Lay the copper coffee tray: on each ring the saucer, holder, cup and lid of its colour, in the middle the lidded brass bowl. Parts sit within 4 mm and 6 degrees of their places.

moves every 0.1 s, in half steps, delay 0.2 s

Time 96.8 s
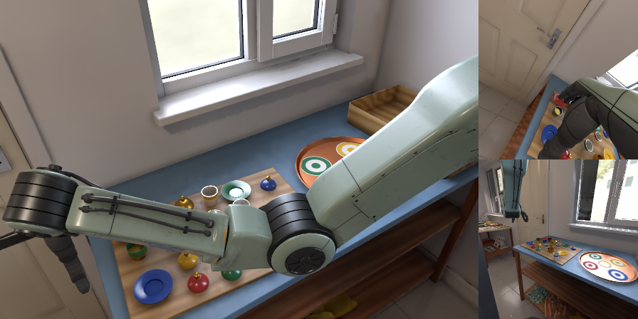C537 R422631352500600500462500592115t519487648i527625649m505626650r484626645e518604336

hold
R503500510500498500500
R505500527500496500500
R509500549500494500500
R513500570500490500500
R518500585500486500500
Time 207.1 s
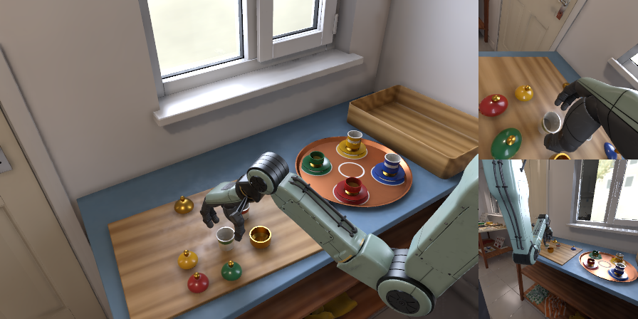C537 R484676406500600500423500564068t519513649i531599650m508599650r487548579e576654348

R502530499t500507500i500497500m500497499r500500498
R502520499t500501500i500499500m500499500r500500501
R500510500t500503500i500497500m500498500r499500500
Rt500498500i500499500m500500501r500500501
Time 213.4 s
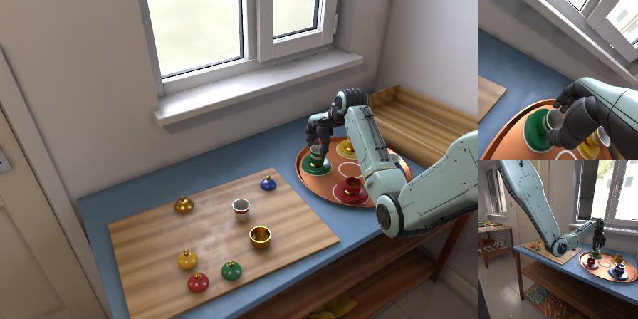C537 R561674493500600500476500597053t519520649i531591650m508591650r486552568e585645384

R439480446500490500500r500499507
R427492436500488500500r500500505
R426500432500484500500r500500503
R426504432497482499500
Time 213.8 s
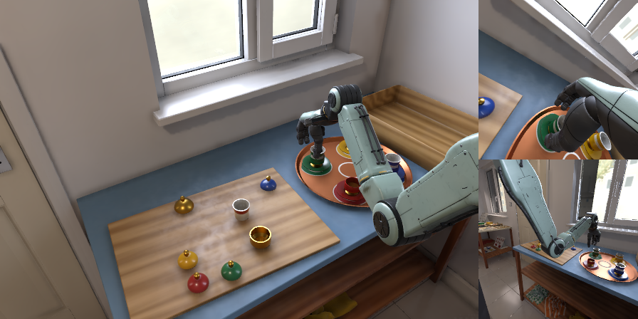C537 R551669483500600501470499595067t519513648i531599650m508599650r486549577e583646380

R426506434497482499500r500500501
R426506434498482501500
R426506432499482503500
R426506432498480501500
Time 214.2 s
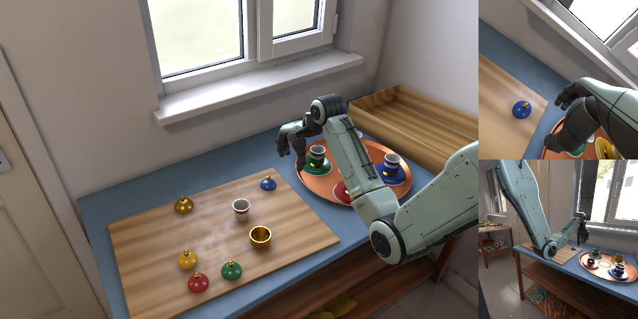C537 R534670468501600500457500590068t519513648i531599650m508599650r487549579e580649371

R426506432498480501500
R425506435498482501500
R426506434500482500500
R426506434500484500500
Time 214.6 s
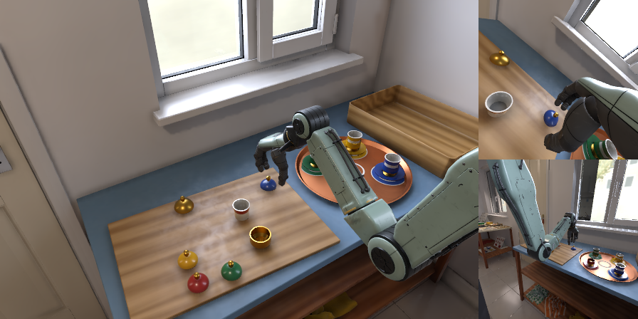C537 R515671451500600500443500582068t519513648i531599650m508599650r487549579e576652363

R431508438499486503500
R438512444499488503500
R453516456498492501500
R468518471498496501500
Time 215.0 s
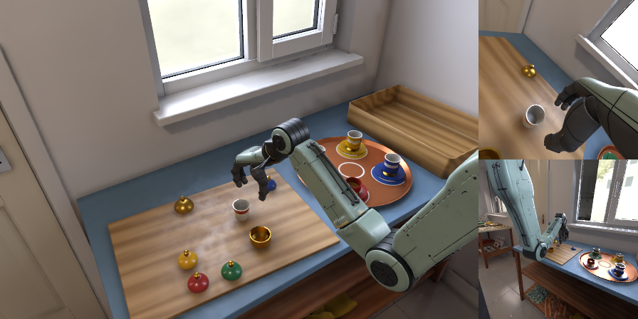C537 R501673439500600501435500576068t519513648i531599650m508599650r487549579e575652359

R484512486
hold
hold
hold
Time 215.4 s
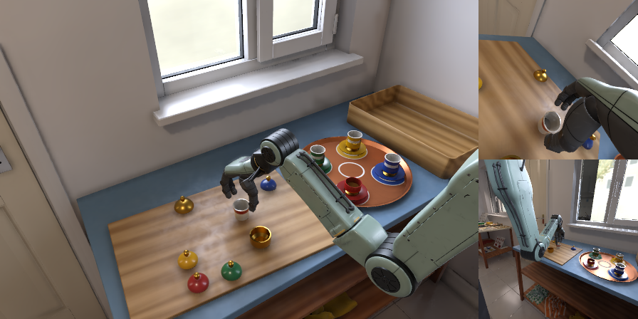C537 R495676433500600500433500574068t519513648i531599650m508599650r487549579e574653357

R500516500t501502500i500499500m500498500
R500532500t501503500m500499500
R500532500t501507500i500497500m500497500r500500498
R501522502t500501500i500500499m500499500r500499500
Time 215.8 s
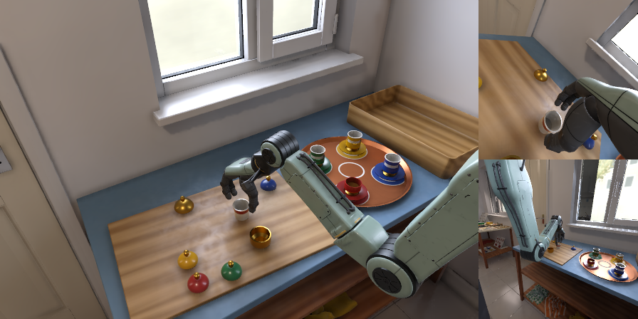C537 R495678433500600500433500574066t519513648i531599650m508598650r487549579e574653356

Rt500503500i500498500m500497500
R500504500t500499500i500499500m500499500r500500501
Ri500499500
Rm500501500
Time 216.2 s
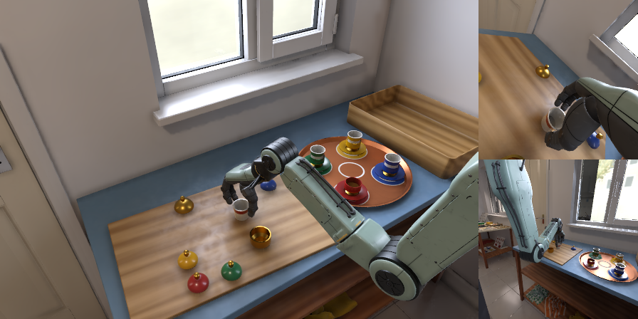C537 R495682433500600500433500574060t520517649i530596650m508596650r487548579e575653355

Rt500501500i500498500m500498500
Rt500505500i500495500m500494500
Rt500509500i500492500m500491500
Rt500511500i500490500m500490500
Rt500510500i500490500m500495500
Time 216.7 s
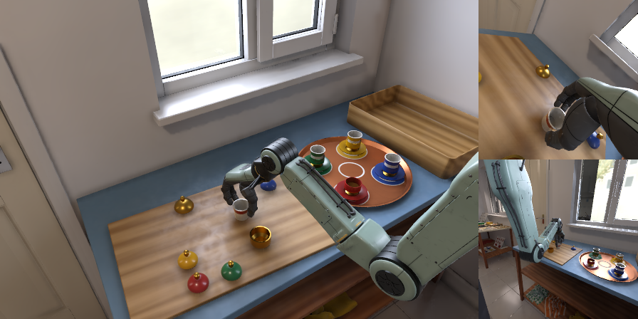C537 R495682433500600500433500574054t520519649i530592650m508592650r487548579e575653355

Rt500497500i500495500m500500499
Rt500501499i500500499m500498499
Rt500507499i500499499m500496499r500500497
R500498500t501510499r500500496
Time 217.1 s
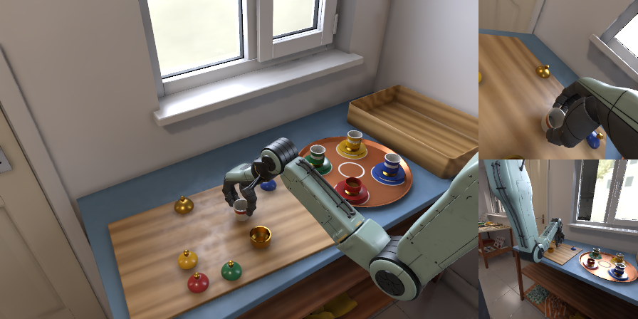C537 R495682433500600500433500574044t520523649i531585650m508587649r487548579e575653355

R504484500i500498500m500496499
R511468504i499496500m500495499r500500497
R534462510500504500500r500500497
R557462516500508500500t500507499r500500497
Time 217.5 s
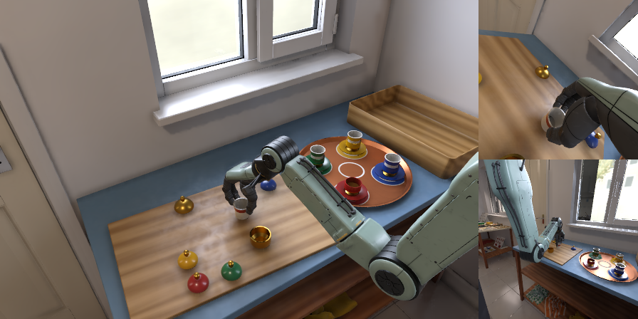C537 R496679433500600500433500574042t520525649i531586650m508586650r487548575e575653356

R577470519500512500500r500501497
R592480523500514500500
R598488525499516498500i500497499r500501497
R598492525499520498500
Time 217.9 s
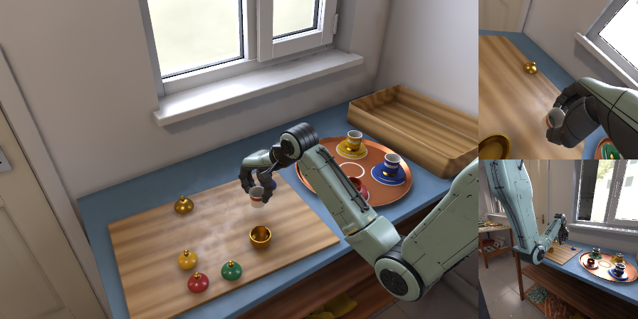C537 R513672438499600500440499580042t520525649i531586650m508586650r487549571e580654354

R598494525499520498500r500501497
R598496525499520498500
R598494525502522499500
R598494525501522497500
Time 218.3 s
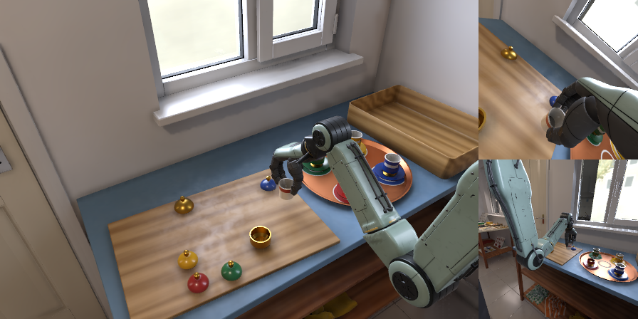C537 R532671443499600500450500587042t520525649i531586650m508586650r486550568e585655352

R598494527499522498500
R598494527499522498500
R598494527501520497500
R596496526501518497500
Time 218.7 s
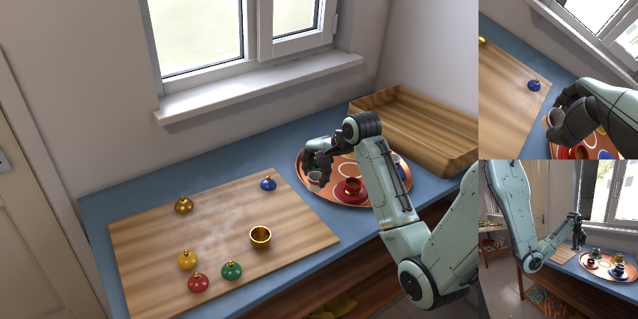C537 R554669448499600500466500594042t520525649i531586650m508586650r486551568e588655350

R590498524499516498500
R583502523499512498500
R565508519501510497500
R544512512
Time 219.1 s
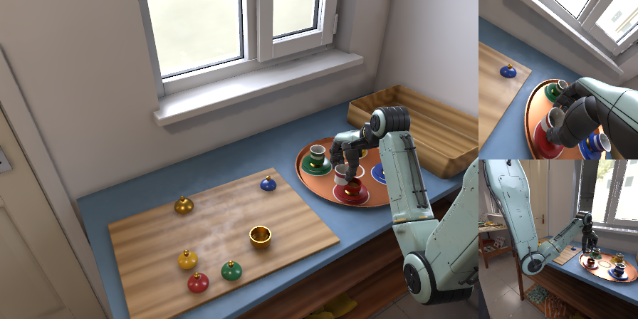C537 R575669454499600500478500598042t520525649i531586650m508586650r486551568e591655351

R522510504502502499500
hold
hold
R498498501
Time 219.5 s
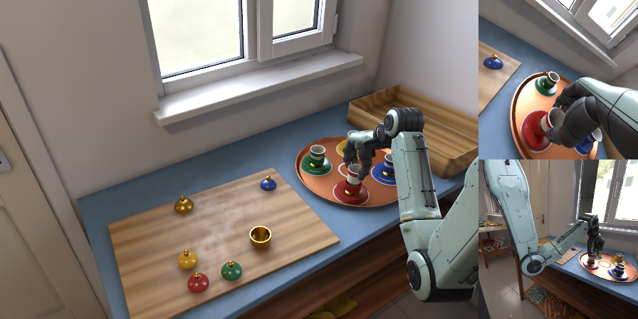C537 R583671456499600500482500598042t520525649i531586650m508586650r486551568e593655351

hold
hold
R498518501
R498534501
R500532500
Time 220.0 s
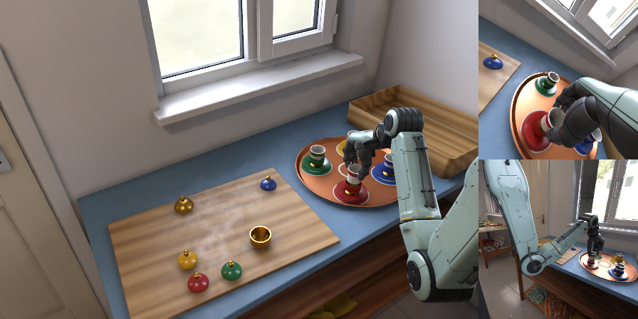C537 R583671456500600501482499598042t520525649i531586650m508586650r486551568e592655351

R500522500
R500512500
hold
hold
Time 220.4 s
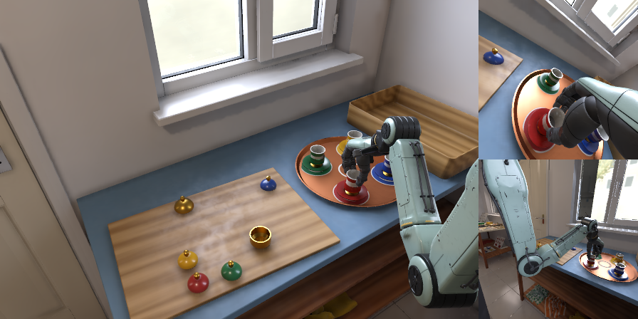C537 R583677456500600500482500598042t520525649i531586650m508586650r486551568e592656349

hold
R500500500t500504499i500498500m500497499r500501500
R500502500t500501500i500499500m500499500r500501500
Rt500499500i500501500m500501500r500499500
Rr500499500
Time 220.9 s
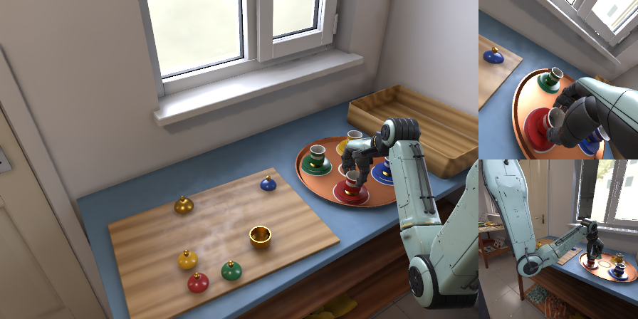C537 R583678456500600500482499598043t520524649i531586650m508586650r486551568e592656348

R500498500t500499500i500502500m500502500
R500492500t500499500
R499478498t500495500i500505500m500505500r500500501
R494468496t500493500i500508500m500508500r500499506
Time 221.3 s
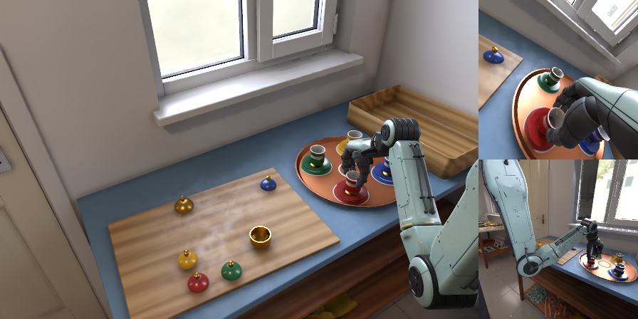C537 R583678456500600500482500598046t520523649i531588650m508588650r486550568e592656348

R470464486500498500500r500499506
R446468473499494498500r500499507
R425480462497488499500t500499500r500499506
R412492455498486501500r500499505
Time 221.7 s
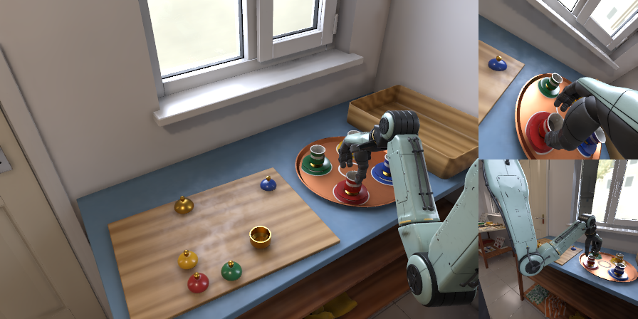C537 R577670453500600501480499598061t520516649i531596650m508596650r487549574e592655349

R410498454500484500500
R407502453500482500500
R407504453499482503500
R408504455499480503500
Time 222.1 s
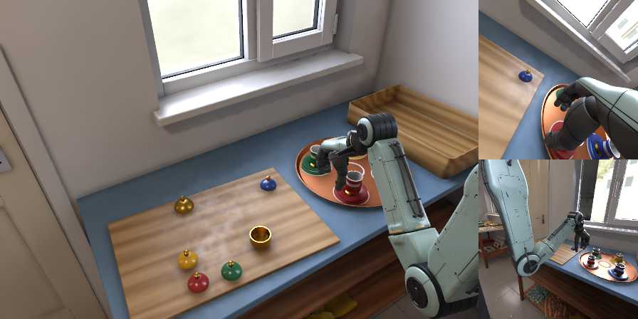C537 R559669444501600500470500595061t520516649i531596650m508596650r487548579e590656346

R408504455499480503500
R407504453499480503500
R409504452498478501500
R407504453498478501500
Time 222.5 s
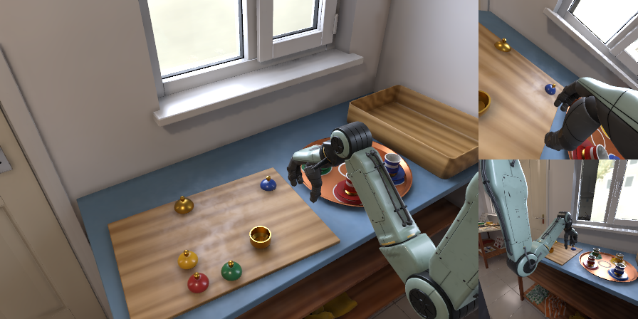C537 R538670433501600500456500590061t520516649i531596650m508596650r487548579e590656342

R408504455499478503500
R408504455499478503500
R408504455499478503500
R408504455499478503500
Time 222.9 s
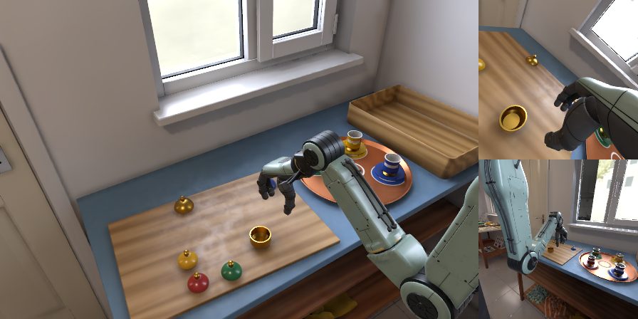C537 R515671421501600500440500580061t520516649i531596650m508596650r487548579e586656344

R408504455498478501500
R405502454498480501500
R406504456499480503500
R408504455499480503500
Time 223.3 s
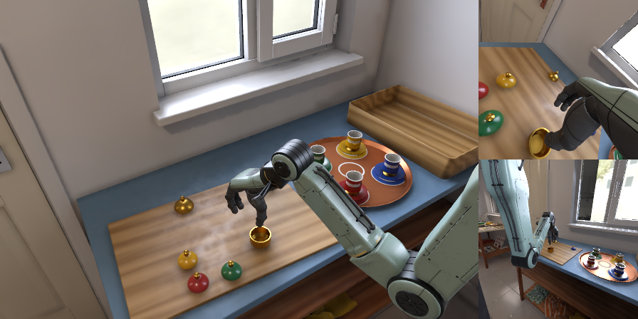C537 R495671411501600500428501569061t520516649i531596650m508596650r487548579e579655347

R408504455499482503500
R408504455501484502500
R411506457500486500500
R420510462498488501500
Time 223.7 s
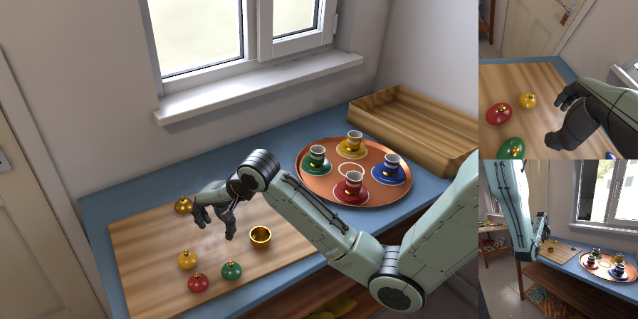C537 R474672401501600500419500559061t520516649i531596650m508596650r487548579e569653350

R438514471499492503500
R459516480499494503500
R479510490
hold
